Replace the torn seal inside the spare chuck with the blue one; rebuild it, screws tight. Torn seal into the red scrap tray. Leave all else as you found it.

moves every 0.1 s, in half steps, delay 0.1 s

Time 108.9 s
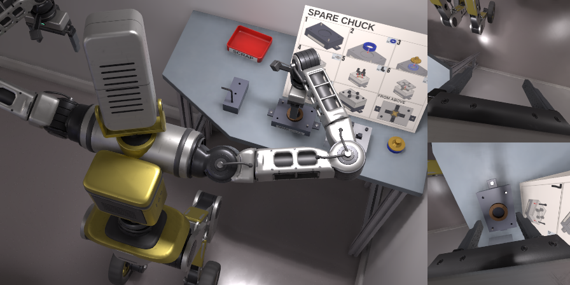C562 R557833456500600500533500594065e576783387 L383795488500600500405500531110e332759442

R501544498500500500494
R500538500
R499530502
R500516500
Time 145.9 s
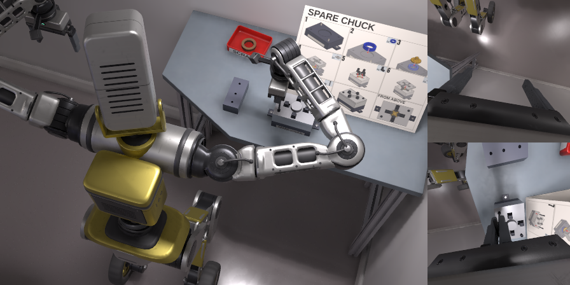C562 R542818454500600500520500598004e576781393 L383795488500600500405500531110e332759442

R501500494500384500500
R505500494498384499500e501502494
R505500494498384499500e501500494
R505500496500388500500e500502496
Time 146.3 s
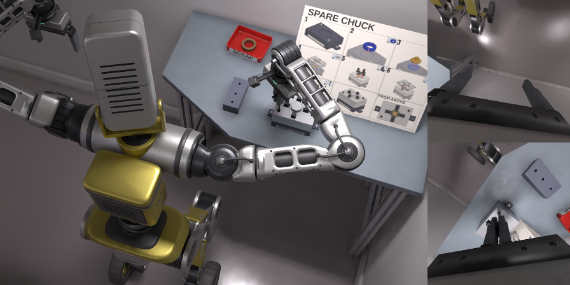C562 R542818452500600500436500577004e576782392 L384795488500600500405500531110e332759442

R505502498500412500500
R503502499500442500500
R500504500500472500500
R500506500500494500500
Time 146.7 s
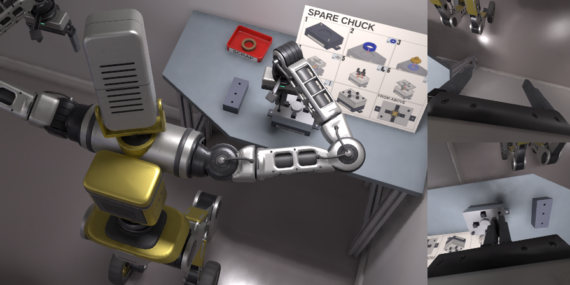C562 R543818452500600500402500518004e576783391 L383795488500600500405500531110e332759442

R500506500500504500500
R500504500500508500500
R500504500
hold
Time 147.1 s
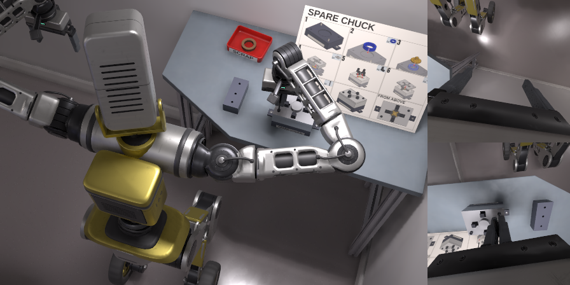C562 R543819452500600500402500521004e576784390 L384795488500600500405500531110e332759442

hold
hold
R497500501500524500500
R496500503500554500500
